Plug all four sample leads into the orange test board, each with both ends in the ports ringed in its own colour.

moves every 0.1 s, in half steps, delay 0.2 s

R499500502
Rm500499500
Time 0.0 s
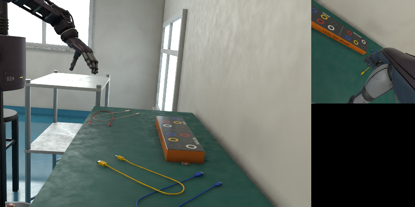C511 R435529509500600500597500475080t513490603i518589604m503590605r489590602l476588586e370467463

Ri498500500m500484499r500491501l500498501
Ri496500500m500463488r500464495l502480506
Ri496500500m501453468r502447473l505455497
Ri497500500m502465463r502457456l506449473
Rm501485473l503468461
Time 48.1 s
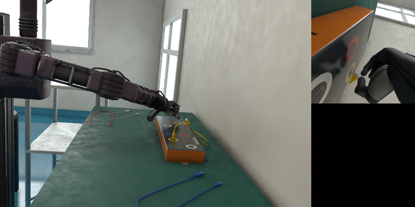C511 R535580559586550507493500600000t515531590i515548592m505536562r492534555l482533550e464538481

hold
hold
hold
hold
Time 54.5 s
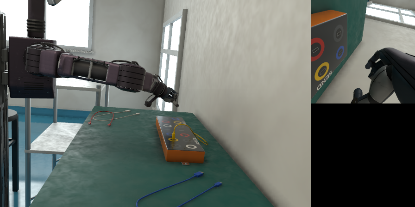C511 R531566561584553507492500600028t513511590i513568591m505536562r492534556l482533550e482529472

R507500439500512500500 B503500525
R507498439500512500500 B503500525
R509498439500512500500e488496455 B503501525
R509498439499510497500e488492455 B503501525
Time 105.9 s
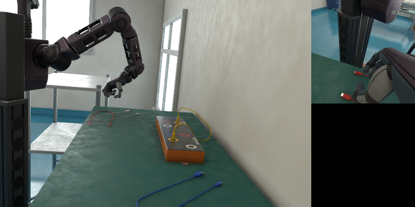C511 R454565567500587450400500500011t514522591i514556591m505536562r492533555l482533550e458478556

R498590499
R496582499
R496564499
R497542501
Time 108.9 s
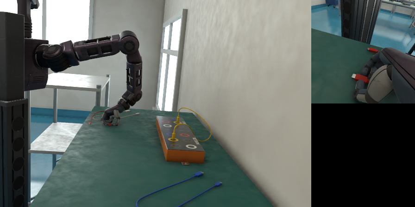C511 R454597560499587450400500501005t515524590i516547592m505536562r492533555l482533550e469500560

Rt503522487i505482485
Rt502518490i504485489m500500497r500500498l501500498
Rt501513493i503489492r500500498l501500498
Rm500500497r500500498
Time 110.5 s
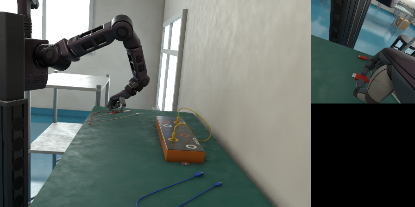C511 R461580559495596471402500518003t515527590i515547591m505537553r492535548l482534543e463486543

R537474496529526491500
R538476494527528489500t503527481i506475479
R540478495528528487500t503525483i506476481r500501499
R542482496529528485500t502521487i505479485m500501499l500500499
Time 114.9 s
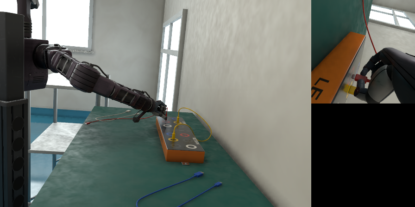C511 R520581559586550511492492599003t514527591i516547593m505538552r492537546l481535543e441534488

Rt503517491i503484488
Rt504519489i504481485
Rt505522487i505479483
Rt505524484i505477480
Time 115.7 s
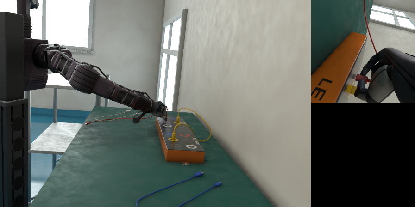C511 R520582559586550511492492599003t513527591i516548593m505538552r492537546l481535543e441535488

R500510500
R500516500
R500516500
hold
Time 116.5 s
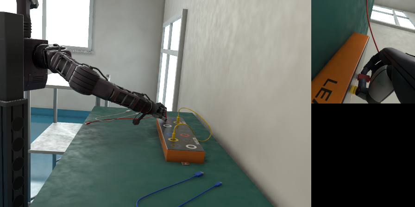C511 R520583558586550511492492599002t513529589i515549593m505538552r492537546l481535543e441536488

R499502502t505519488i505478483m500499503r500498502l500500501
R499500502t503505498i501493494m500498506r500498505l501498503
Rt503495502i500504498m500497508r500497506l501498504
R499496502t503494502i500506498m500499506r500499506l501498505
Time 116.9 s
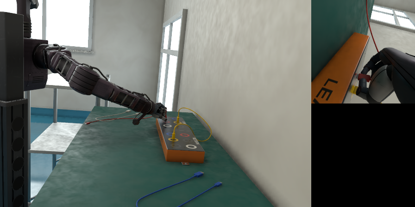C511 R520583558586551511492492599001t512530589i515549593m505538554r492535548l481535543e441536488

R501484503494500498500t502494501i499506499
R503470503490500499500m500501502r500500503l500500503
R502466505488502498500t500499499i500501500
R502472505490502499500l500500501
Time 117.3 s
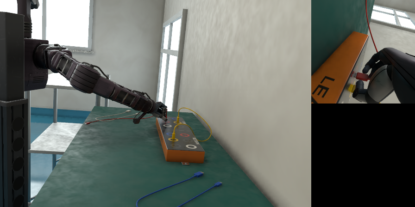C511 R521581558586550510492494599009t515524591i515555591m505536561r492534554l482533549e441534488

R501484503t500501500
hold
hold
R499500504t500504500i500496500
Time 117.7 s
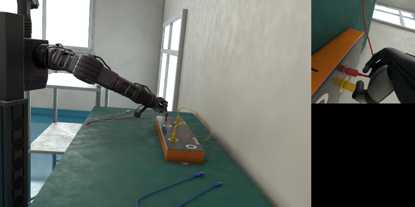C511 R521577558586550507493500600009t515524590i515555591m505536562r492533556l482533550e443526489

R498502506i500496501
Ri500496501
R497504503t500502500i501495500
R497504501i501495500
Rt500502500
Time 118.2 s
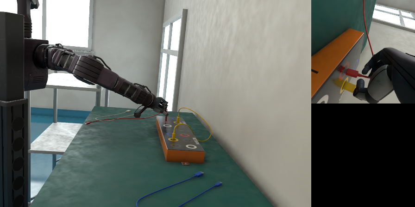C511 R521577559586550507493500600004t515528590i515551592m505536562r492533556l482533550e444527489

R500504500t500500499i500497499r500500499
R501508498t500506497i501492496m500500498r500500498l500500498
R501510498t500501499i500498499m499500500r500501500l501500500
R500514500t501507497i502493496m500500499r500501499l500500499
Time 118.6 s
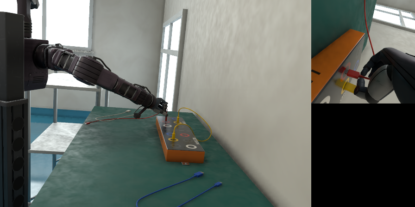C511 R521578559586550507493500600000t515529590i516547592m505536562r492533556l482533550e443528489

R500520500t501512494i502488493m500500497r500500498l500500498
R501522498t502513493i503487492m500500497l500500498
R501520498m500500497r500500498l501500498
R501518498t502512494i502488493m500500497r500500498l501501498
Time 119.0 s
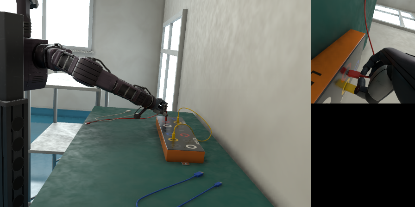C511 R521579559587549507492499600000t515530590i517547591m505536560r492534553l482533548e443530489

Ri502489494r500500498
Rt502511494m500500497r500500498l500500498
Ri502489495r500500498l500500498
R500512500t501509495i501491495l500500499
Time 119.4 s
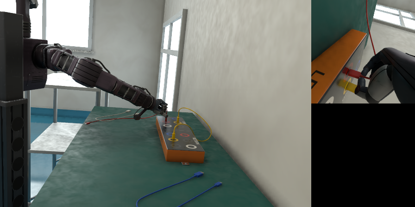C511 R521579558587550507493499600000t515530590i516546590m505536556r492534551l483534546e444530489

R500502500t500503498i500499499m500500503r500500501l500500501
R500498500t499495501i497507500m500500505r499501504l500499503
Rt499492501i496512502m500501506
R480486502t500491502i497512502m500500505r500500503
R446466502t500495500i499506501r500500502l500500501
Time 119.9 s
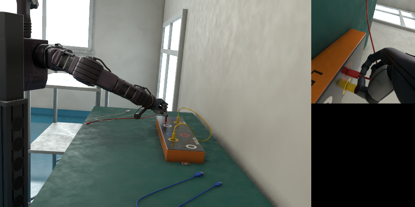C511 R521579558586551507493500600000t515530589i517546590m505536557r492534551l482533546e444528489

R416454502499494502500i499502500l500500501
R401456503498486506500r500500502l500500501
R402468506497478514500l500500501
R411478506496474524500r500500501l500500502
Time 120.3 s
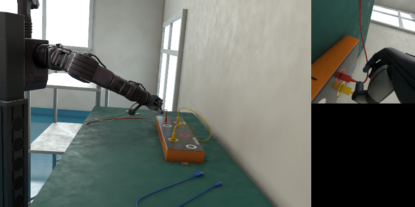C511 R510573558586551508490500600012t514522590i514557592m505536562r492534555l482533548e436521484

R421484508493474531500
R426490510492474535500
R430494511490474535500
R435496511490476535500
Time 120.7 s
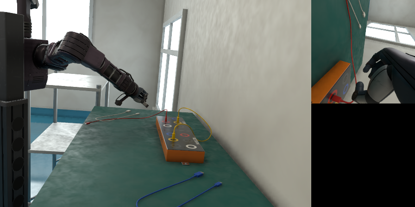C511 R495569559576562518476501597012t514522590i514557591m505536562r492534556l482533550e433506484

R435496511488476534500
R437498511486476533500
R438502512484476533500
R438504512482476532500
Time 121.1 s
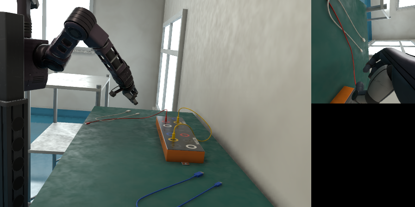C511 R479568561553581524458500591012t514522590i514557591m505536562r492534556l482533550e436483497

R440504513480478531500
R440504513481478529500
R443506512479476529500
R443508512479476529500
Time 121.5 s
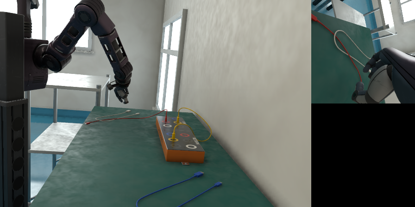C511 R468569563533592521446500584012t514522590i514557591m505536562r492534556l482533550e439475507

R445510512477478528500
R447512513475478527500
R449514512475478527500
R449516512474478525500
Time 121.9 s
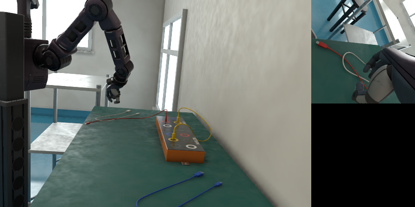C511 R455571565510599509432500573012t514522590i514557591m505536562r492534556l482533550e446470525

R452518510472478524500
R452520510472478524500
R456524510471478522500
R458528511471478522500
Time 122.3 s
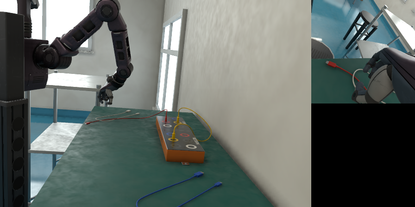C511 R444574566493599490421500562012t514522590i514557591m505536562r492534556l482533550e452471541

R461534507470480519500e536544577
R464540506470480519500e537556575
R471548503473482516500e535562570
R479554499479488512500
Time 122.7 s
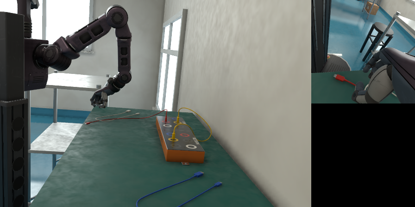C511 R436580567482593468413500550012t514522590i514557591m505536562r492534556l482533550e459479558

R486546497487496506500
R492526497
R496508499500500500500
hold
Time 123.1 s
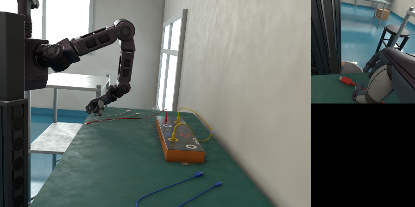C511 R433589566478587455410500543012t514522590i514557591m505536562r492534556l482533550e463488566

hold
R492510487
R487520472
R484526467501498498500
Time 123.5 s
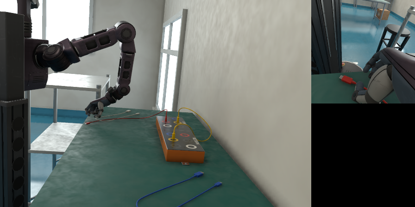C511 R432590566478586455410499543012t514522590i514557591m505536562r492534556l482533550e463489566

R486524474
R491520484
R494514492
R495510496
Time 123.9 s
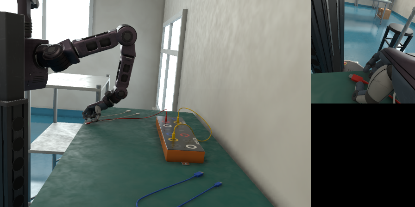C511 R430594561479587455409500542012t514522590i514557591m505536562r492534556l482533550e466493564

R496506499
hold
hold
hold
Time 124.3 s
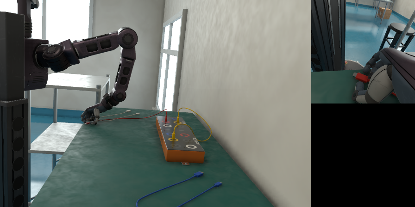C511 R429597560479587455409500542012t514522590i514557591m505536562r492534556l482533550e467495564

R498500499
R498502499
R498504499
R498500499
R500498500i500500501
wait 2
Ri500499500
hold
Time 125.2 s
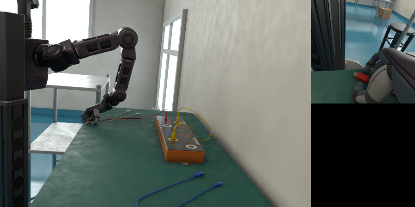C511 R429597559479587455409500542012t515522590i514557592m505536562r492534556l482533550e467495564

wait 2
R497502501t500503500i500496500
Rt500505500i501495500
Ri501495500
Ri501495500
Rt500502500i500495500
Ri500495500
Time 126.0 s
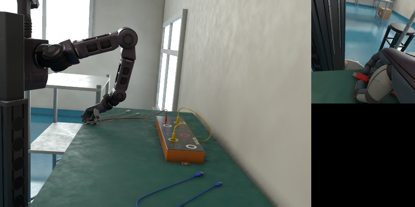C511 R429597560479587455409500542006t515525590i515552592m505536562r492534556l482533550e467495564

Rt499497500i500495500
Rt501507496i502492495m500500499r500500499l501500499
Rt502519489i504484487m500500498r500500497l501500498
Rt504525484i505480482m500500497
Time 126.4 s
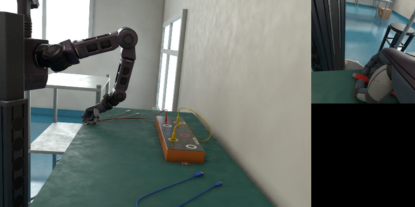C511 R429597560479587455409500542004t515526590i515548592m505536562r492534556l482533550e467495564

R498500499t503521488i504483486l501500498
Rt502516491i503486490m500500497r500500498l501500498
Rt500512494i502489493r500500498
Rt501515492i503487491m500500497r500500498l500500498
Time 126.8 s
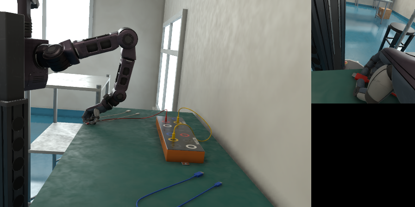C511 R429597560479587455409500542002t516527590i516548591m505536559r492534553l483533548e467495564

Rt500512493i502489492r500500498l500500498
Rm500500497r500500498
R500490500t500514492i502487491r500500498l500500498
R503468499t501512494i501489493m500500498r500500498l500501498
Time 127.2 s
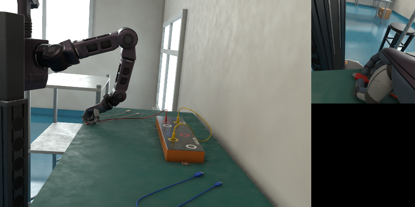C511 R429597559479587455409500542002t516527590i516548591m505536556r492534551l483533546e467495564

R508440496503502497500m500501498r500501498
R519418490513508492500
R531412484523512489500t502514492i503486490m500501499l500501500
R542418477529518485500t502517490i504484488r499501499
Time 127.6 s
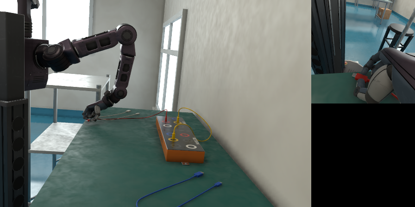C511 R431589559480588457410501543003t515527590i516548592m505537553r492534548l482534543e462484559

R548430472529520483500t502520487i504481485l500501500
R552440472528522480500t502523485i505479483l500501499
R557448471528520480500t503525482i506478480r500501499
R561456471526520480500i506477478
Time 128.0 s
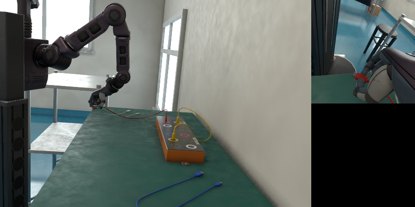C511 R438576556484595475415500553003t515527590i515548592m505538553r491535547l482535543e453472544

R564462470527520478500t504525481
R565466468525522477500
R566472468523522476500
R568476469522522474500
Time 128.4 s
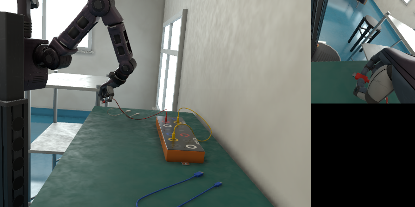C511 R453566550498600498425500566002t516528590i515548592m505538553r491536547l482535542e441466524

R568480469522522474500
R571484468522522474500
R571488468521522471500t502523483i506478481
R573492469519522471500
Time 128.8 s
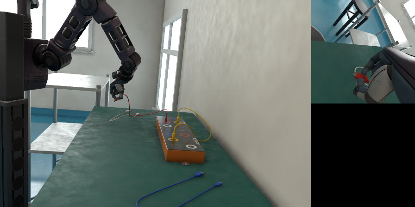C511 R465562544513598511434500576002t516528590i515548592m505538553r492536547l482535542e436467515

R573496469519522471500t502521485i505480483
R575500469517522470500t501517489i504483487m500501499r500501499
R575502469515522469500t500512492i503487491
R575506469513524469500t500514492i503486490
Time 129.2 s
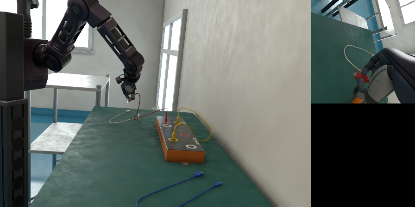C511 R480560538534592521447500585002t516528590i515548592m505538553r492536547l482535542e433473503

R575510467514524467500t501517489i504483487
R577514470514524467500t502520487i505481485m500499501r500500501
R577518470511524468500t503522485i505479482
R577522470510524467500t503524483i506477480
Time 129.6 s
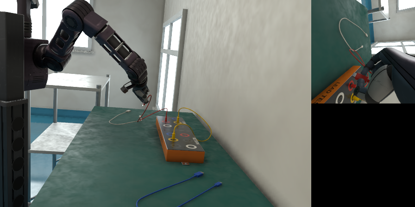C511 R496561531556580524461500592003t515527590i516548592m505539552r492537546l482535542e432483494

R577526468508524467500t503525481i506477478
R580532467506524466500
R582538466504524470500
R587544465502524477500
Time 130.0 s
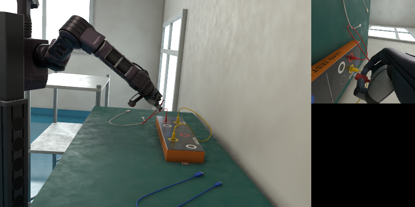C511 R513565525575564519476500597002t515528590i515548592m505538553r492537547l482535542e432498486

R585542464501520485500
R575532469
R553520476
R526508488
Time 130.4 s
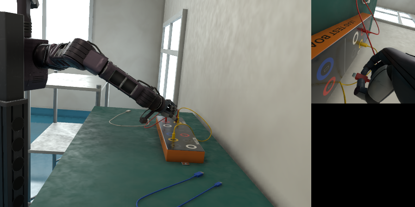C511 R530573517586550508491500600002t515528590i516548592m505538553r492537547l482535542e438516486

Rt504526482i506475479
Rt503522486i505478484m500501499r500500499l500500499
Rt502518490i504481488m500501498r500501498l500501499
Rt501515492i503483490m500501499r500500499
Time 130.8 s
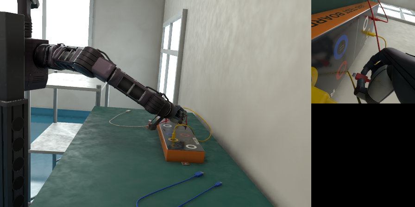C511 R537575513587550507492500600002t515528590i516548592m505538553r492537547l482535542e444520489

Rt502516491
Rm500500501l500499501
hold
hold
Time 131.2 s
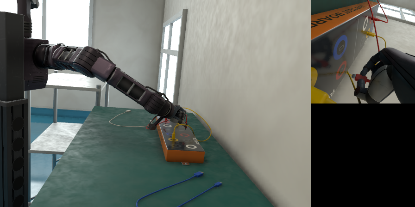C511 R537575513587550507492500600003t514527591i516547593m505539551r492537546l481536541e444520489

hold
R499510502504500499500
R499518502508500501500
R499522504511500500500
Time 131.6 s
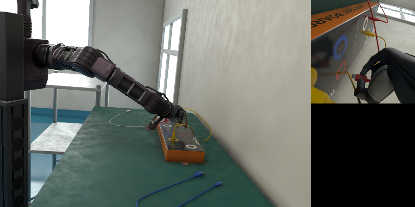C511 R537575513587550507492500600003t514527591i516547593m505539552r492537546l481535542e444520489

R499518504511500500500
R499514504
R499510504502500501500
R499508504
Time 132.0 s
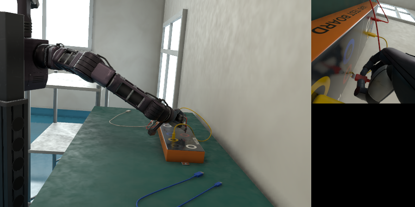C511 R537579513587549510492494599003t514527591i516547593m505539552r492537546l481535542e444525490

R497506503
R497506501
R499508502
Rt503518491i503482487r500500501
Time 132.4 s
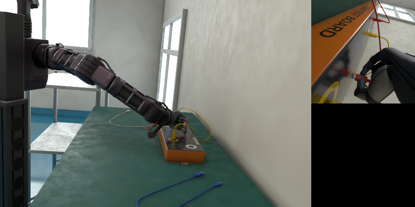C511 R537581514586549511492492599003t514528591i516548593m505539552r492537546l481535542e445527490

Rt504520488i504479484
Rt505523486i505477481
Rt506525483i506475478
Rt506527481i506474476
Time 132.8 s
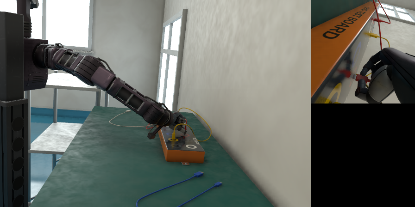C511 R537582514587549511492492599003t513528590i516548593m505539552r492537547l481535542e445527490

R499504502t507529478i507472472
R499506504
R499510504
R501512504i508471471
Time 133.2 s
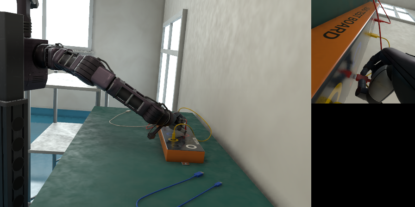C511 R537582513587549511492492599002t512529590i515549594m505539552r492537547l481535542e445527490

R501514504
hold
hold
hold
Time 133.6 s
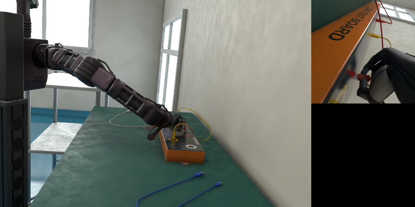C511 R537583513587549510492492599001t510530589i515550594m505539552r492537547l481535542e445528491

hold
R499506504
R499506502
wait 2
R499506502
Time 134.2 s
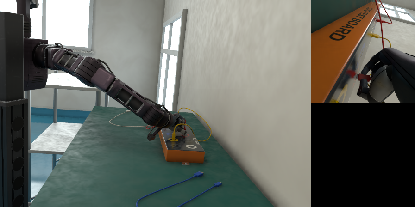C511 R537583513587549511492492599001t510531589i515550594m505539552r492537547l481535542e445529491

R500506500
hold
R500506500
R500506500
